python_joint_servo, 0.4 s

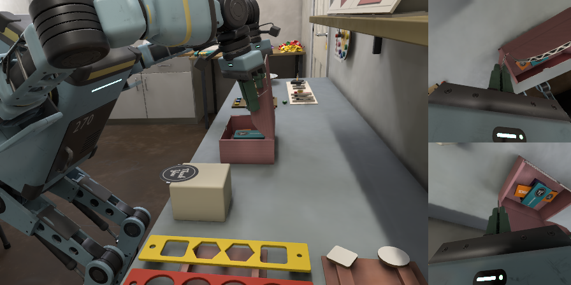R joints 153 27 -106 84 -73 77 15, 616 -127 158, 24 10 -97, -63 77 -8, 3. L joints 140 27 -87 82 94 -89 15, 618 119 158, 23 -9 -97, -65 -76 -8, 2. Torso joints 275. Base. Camera 687 -851 349, -21 91 -36, 98 20 -7
right.servo_j([2.665, 0.474, -1.852, 1.472, -1.281, 1.345, 0.256])
right.gripper.move(0.003)
left.servo_j([2.451, 0.467, -1.523, 1.438, 1.647, -1.562, 0.269])
left.gripper.move(0.002)
torso.move(0.275)
base.move(0.000, 0.000, 0.000)

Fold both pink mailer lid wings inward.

right.servo_j([2.771, 0.452, -1.948, 1.744, -1.478, 1.224, 1.159])
right.gripper.move(0.000)
left.servo_j([2.480, 0.475, -1.574, 1.711, 1.455, -1.511, 1.137])
left.gripper.move(0.000)
